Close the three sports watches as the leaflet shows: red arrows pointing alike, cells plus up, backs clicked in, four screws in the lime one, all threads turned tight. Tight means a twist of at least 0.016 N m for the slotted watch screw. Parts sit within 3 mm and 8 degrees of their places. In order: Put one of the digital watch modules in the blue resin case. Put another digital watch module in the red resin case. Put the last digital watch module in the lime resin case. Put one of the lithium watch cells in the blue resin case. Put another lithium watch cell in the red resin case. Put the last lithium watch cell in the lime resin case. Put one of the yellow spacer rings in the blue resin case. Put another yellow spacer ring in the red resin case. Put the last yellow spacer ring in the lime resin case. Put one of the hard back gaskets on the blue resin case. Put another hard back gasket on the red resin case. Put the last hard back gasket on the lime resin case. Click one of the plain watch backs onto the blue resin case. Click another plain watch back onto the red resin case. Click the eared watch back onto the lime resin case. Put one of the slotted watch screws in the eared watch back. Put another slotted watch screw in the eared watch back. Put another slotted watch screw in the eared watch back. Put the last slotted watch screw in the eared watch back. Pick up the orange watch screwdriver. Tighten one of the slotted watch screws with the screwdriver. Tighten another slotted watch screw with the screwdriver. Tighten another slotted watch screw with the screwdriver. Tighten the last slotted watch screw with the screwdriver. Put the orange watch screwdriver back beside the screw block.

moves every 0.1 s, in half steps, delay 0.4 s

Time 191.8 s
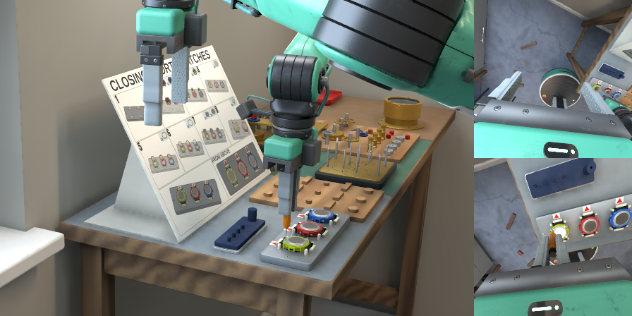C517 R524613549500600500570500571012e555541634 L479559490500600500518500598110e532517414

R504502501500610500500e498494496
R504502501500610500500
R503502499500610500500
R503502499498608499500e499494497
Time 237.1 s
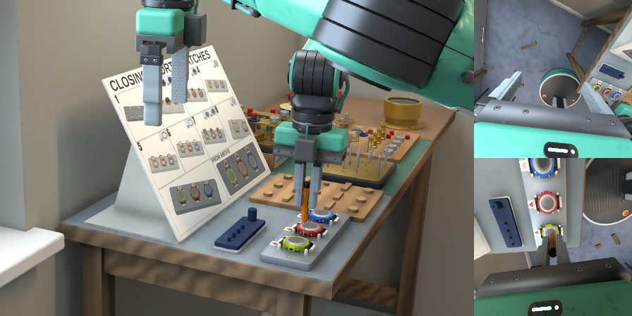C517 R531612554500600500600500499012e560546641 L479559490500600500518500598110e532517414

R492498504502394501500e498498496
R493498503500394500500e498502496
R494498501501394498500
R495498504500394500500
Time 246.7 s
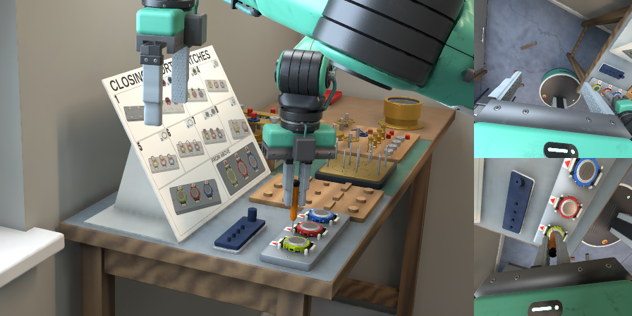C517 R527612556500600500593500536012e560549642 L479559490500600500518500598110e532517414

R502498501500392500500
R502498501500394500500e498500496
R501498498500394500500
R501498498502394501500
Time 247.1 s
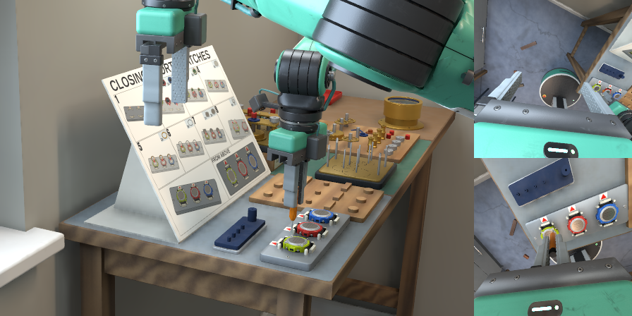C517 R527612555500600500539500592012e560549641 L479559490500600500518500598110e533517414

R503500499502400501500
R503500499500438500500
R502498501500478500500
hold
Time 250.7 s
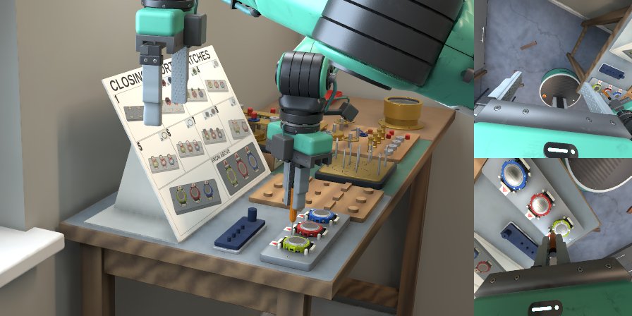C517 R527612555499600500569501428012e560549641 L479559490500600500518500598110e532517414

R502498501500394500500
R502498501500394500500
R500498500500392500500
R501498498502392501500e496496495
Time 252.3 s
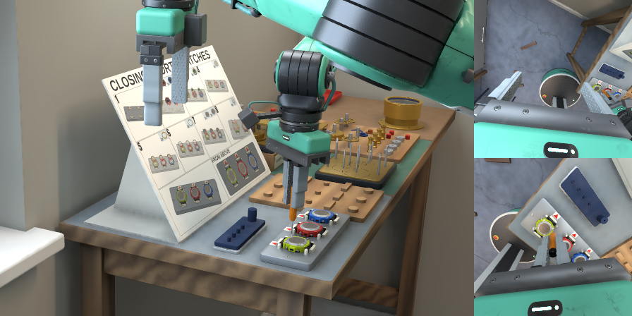C517 R527612555500600500437500578012e560550641 L479559490500600500518500598110e532517414

hold
R502502501
R502504501
R504502498
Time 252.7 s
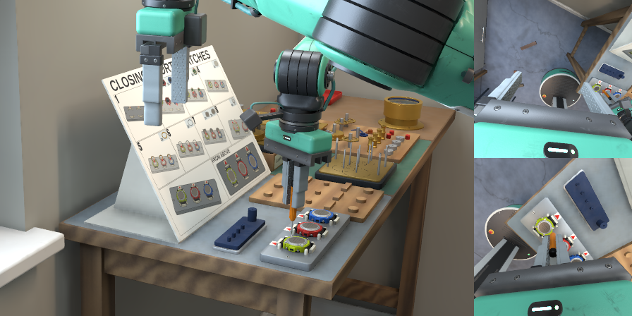C517 R527612555500600500437500578012e560550641 L479559490500600500518500598110e532517414

R506500495
R504502498
R502502501
hold
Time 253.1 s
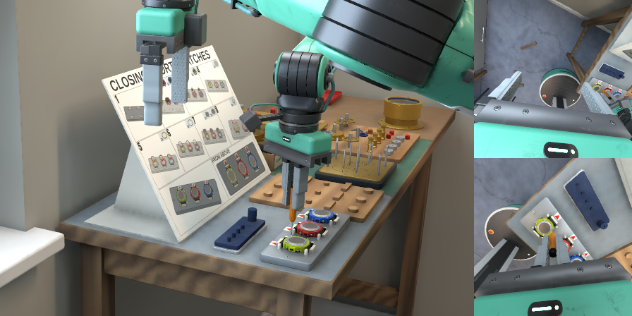C517 R527613555500600500437499578012e559550641 L479559490500600500518500598110e532517414

R502502501500500500500
hold
hold
R502502501500544500500
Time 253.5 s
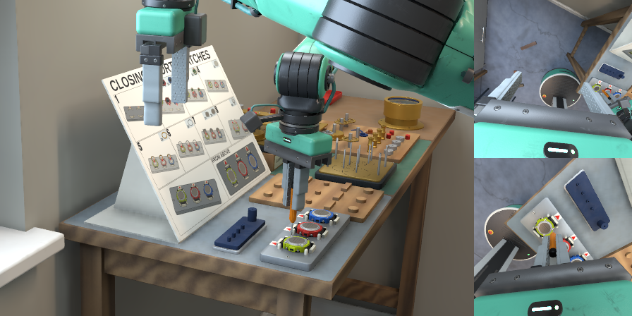C517 R527613555500600500437500578012e559550641 L480559490500600500518500598110e532517414

R502502501500590500500
R502502501500608500500e500498500
R503502502500610500500
R503502502500610500500
R503502502500610500500
R504502501500610500500
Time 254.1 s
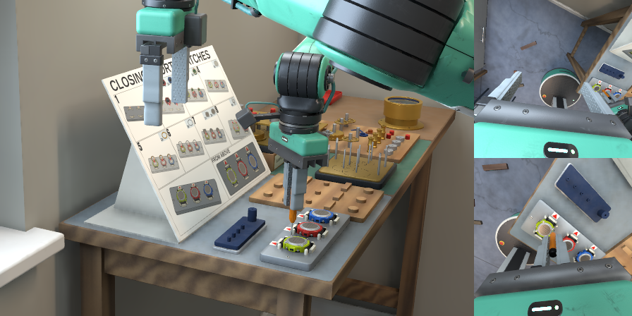C517 R527613555500600501474499597012e559550641 L479559490500600500518500598110e533518414

R504502501500610500500
R504502501500608500500e501498503
R504502501500608500500
R504502501500610500500
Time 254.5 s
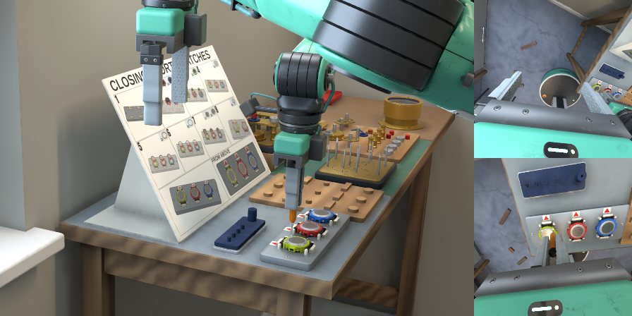C517 R527613555500600501561500579012e559550641 L480559490500600500518500598110e533518415

R504502501498610499500
R503502499497610501500e499502497
R503502499500608500500
R503502499500608500500
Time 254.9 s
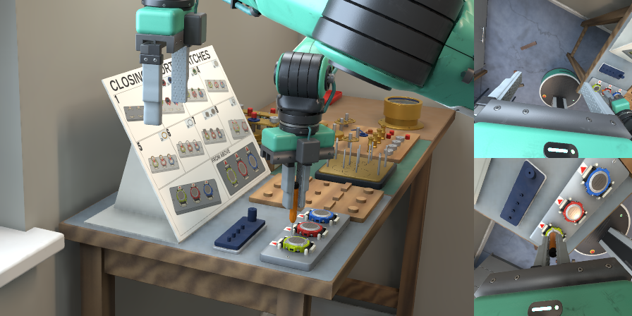C517 R527613555500600501599500510012e559550641 L480559490500600500518500598110e532517414

R503502499500602500500
R503496499500558500500
R503492499500506500500
R503492499498452499500
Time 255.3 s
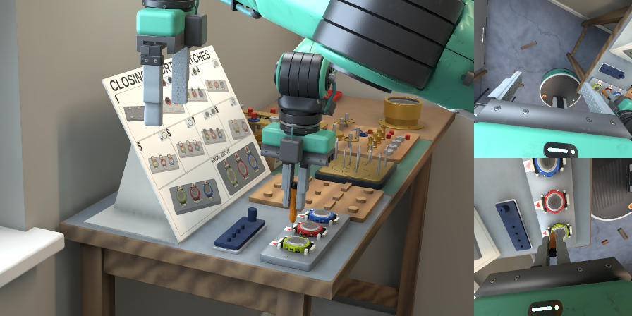C517 R527613555500600501582501443012e560550641 L480559490500600500518500598110e533518415

R502496501500412500500e500498500
R502498501500396500500
R502498501500394500500
R502500501500394500500
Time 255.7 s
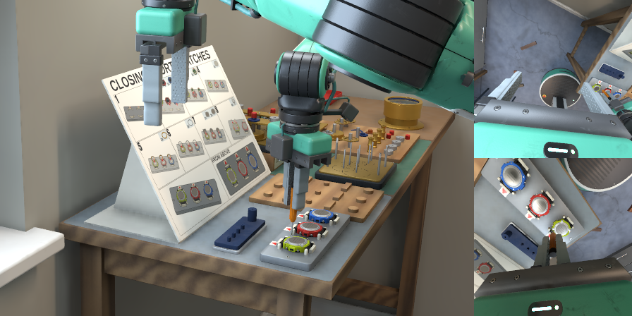C517 R527612555500600501569500428012e560550641 L479559490500600500518500598110e533518415

R502498501500394500500e500496500
R502498501500394500500
R500498500500394500500
R500498500500394500500
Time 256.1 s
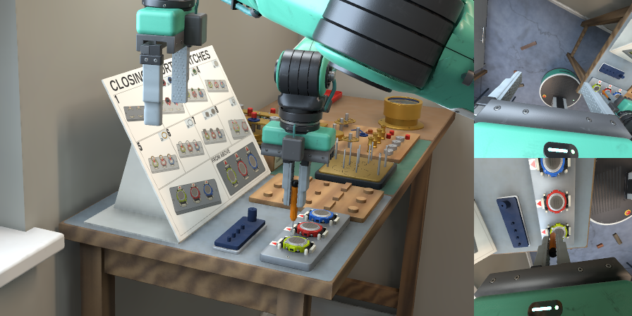C517 R527612555500600501600500498012e560550641 L479559490500600500518500598110e533518414

R500498500500394500500
R502498501500394500500e498500496
R503498499500394500500
R503498499500392500500
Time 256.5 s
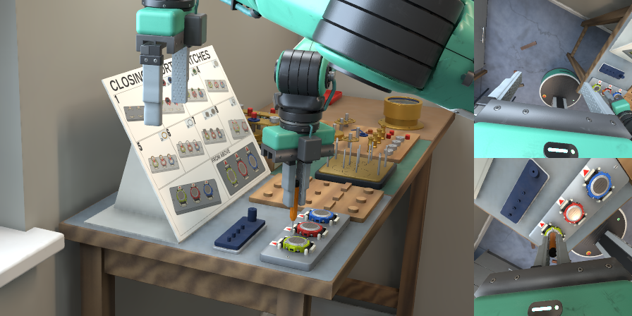C517 R527612555500600501578500562012e560550641 L480559490500600500518500598110e533518415

R503500499500392500500
R500498500500394500500e498496496
R501498498500402500500
R503498499502436501500
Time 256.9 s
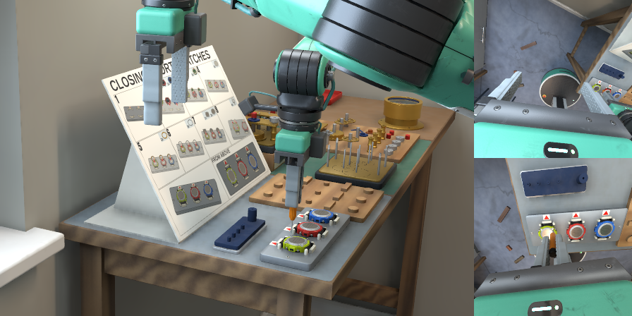C517 R527612555500600500510500599012e560550641 L480559490500600500518500598110e533517414

hold
R502498501500496500500
hold
hold
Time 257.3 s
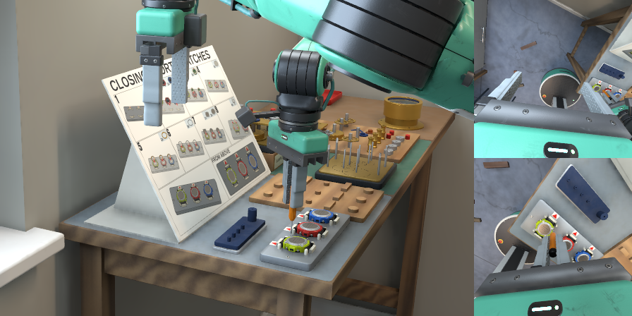C517 R527612555500600500438500579012e559550641 L479559490500600500518500598110e533518415

R503502499
R503504499
R504504498
R505502496
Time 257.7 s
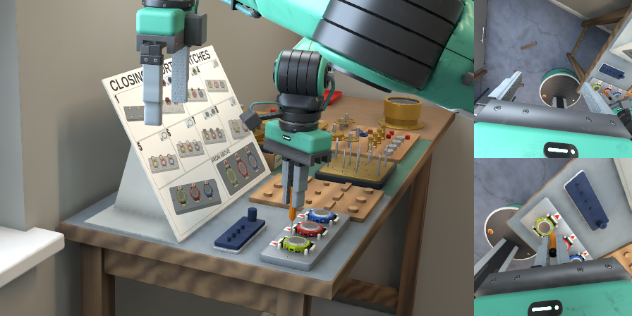C517 R527612555500600500437500578012e559550641 L479559490500600500518500598110e533518415

R504502498
R503502499
R502502501
hold
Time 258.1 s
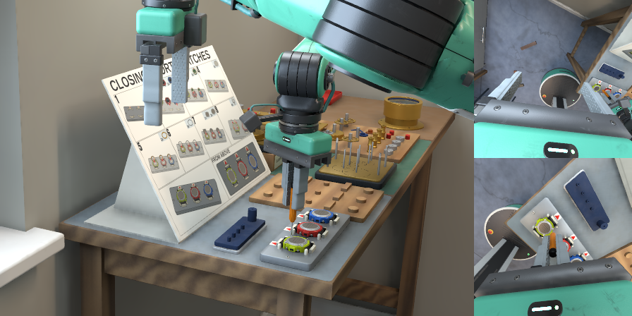C517 R527613555500600501437499578012e559550641 L480559490500600500518500598110e533518415

hold
R502502501500546500500
R502502501500590500500
R503502502499608502500
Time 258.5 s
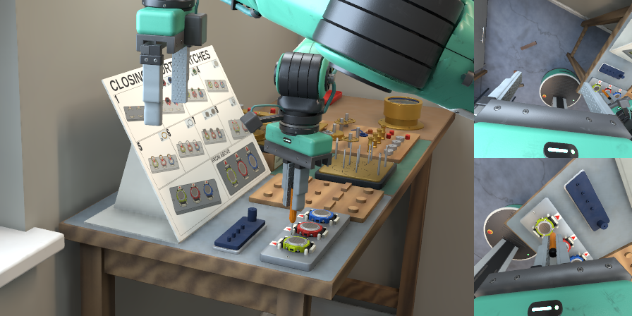C517 R527613555500600501437499578012e559550641 L480559490500600500518500598110e533518415

R503502502499610502500
R503502502498610499500e500502500
R503502502498610499500
R504502501500610500500
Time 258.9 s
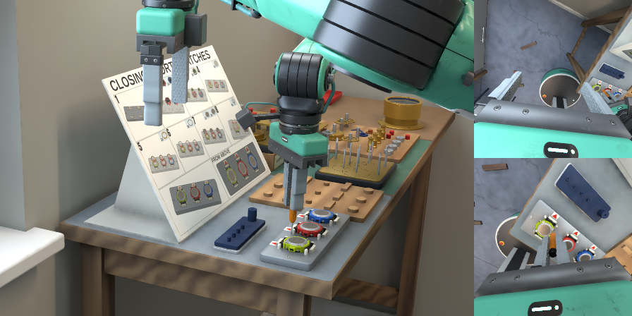C517 R527613555499600501484499599012e559551641 L479559490500600500518500598110e533518415

R504502501500608500500e498502496
R504502501498608499500
R504502501498608499500
R504502501498610499500
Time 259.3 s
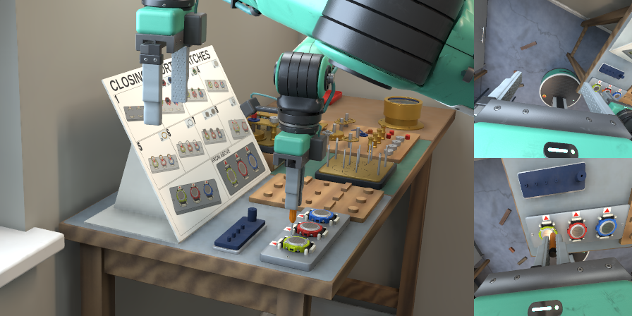C517 R527613555499600500561500579012e560551641 L479559490500600500518500598110e532517414

R503502499500610500500e498500499
R503502499500608500500
R504502498500608500500
R503502499498608499500
